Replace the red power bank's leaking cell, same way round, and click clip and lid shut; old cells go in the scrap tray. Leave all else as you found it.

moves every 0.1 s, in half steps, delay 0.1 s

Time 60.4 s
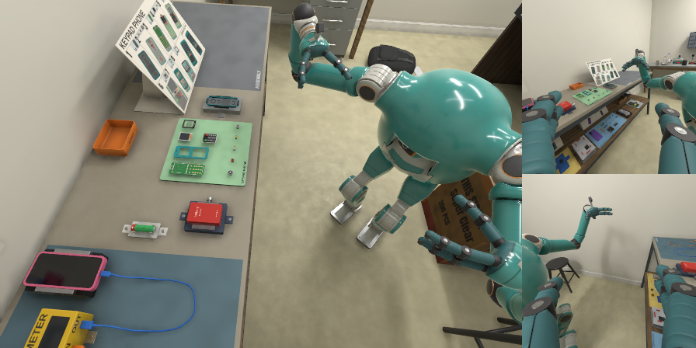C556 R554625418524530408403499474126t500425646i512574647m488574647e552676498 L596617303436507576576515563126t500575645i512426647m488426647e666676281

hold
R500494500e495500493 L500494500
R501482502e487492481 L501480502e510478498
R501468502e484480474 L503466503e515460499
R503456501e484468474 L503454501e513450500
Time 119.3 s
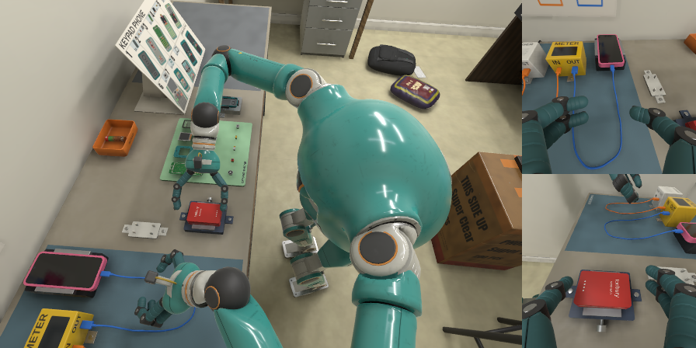C556 R467658332496562421400491498102t500440646i512559647m488560646e477632452 L450652279425565516521500598052t500535632i512466633m488466633e538619209

R465448549m500499500
R468458546
R474464539
R481472528e516478515
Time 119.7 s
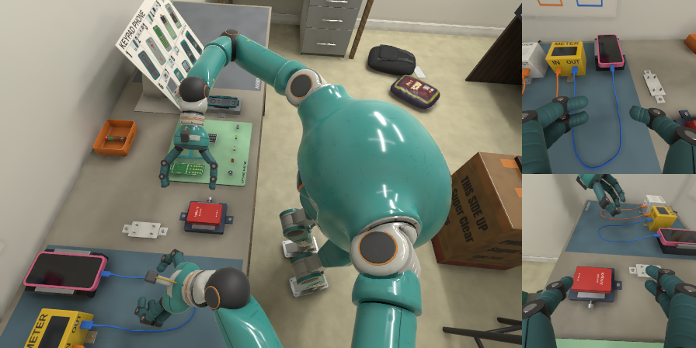C556 R460648342496562421400491498102t500440646i512559647m488559646e483624459 L450652280425565516521500598052t500535632i512466633m488466633e538619209

R486482520e513480512
R492490512
hold
hold
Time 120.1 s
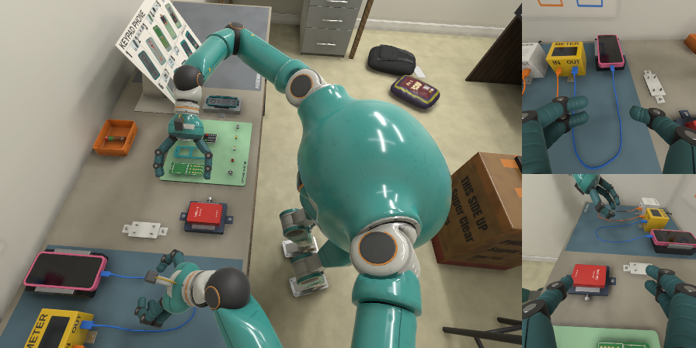C556 R458646345496562421400491498102t500440646i512559647m488559646e485622461 L450652279425565516521500598052t500535632i512466633m488466633e538619209

hold
hold
hold
hold
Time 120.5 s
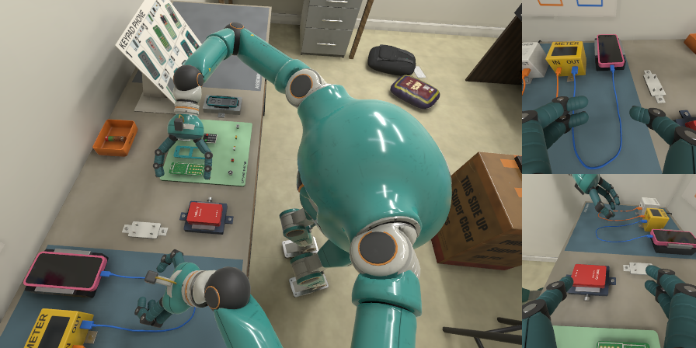C556 R458646345496562421400491498102t500440646i512559647m488559646e485622461 L450652280425565516521500598052t500535632i512466633m488466633e538619209

hold
hold
hold
hold
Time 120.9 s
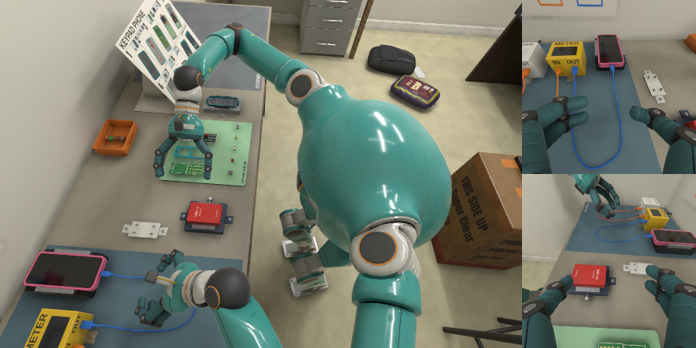C556 R458646345496562421400491498102t500440646i512559647m488559646e485622461 L450652280425565516521500598052t500535632i512466633m488466633e538619209

done
